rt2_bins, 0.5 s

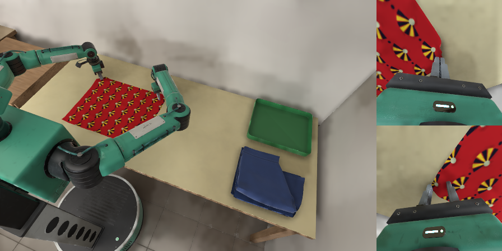R 711 -215 14, -1 0 -100, -71 70 1, 37. L 706 222 27, 0 0 -100, 71 70 0, 2. Base. Camera -56 -628 1006, 53 16 -84, 34 -94 4

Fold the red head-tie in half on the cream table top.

0 128 128 124 128 128 128 169 128 128 128 128 128 128 252 128 128 128
